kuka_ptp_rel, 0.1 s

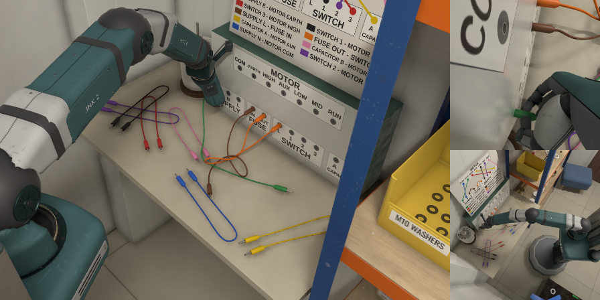R joints 6 78 53 25 144, 814 -65 874, 80 28 -53, -39 -43 -81, 0, tips 14 36 105, 18 57 108, 6 46 63. Torso joints 759. Base. Camera -258 -392 1717, 69 19 -70, 27 -96 1

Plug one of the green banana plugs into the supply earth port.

PTP_REL {A1 -0.07, A2 -0.55, A3 1.21, A4 -0.68, A5 0.06}
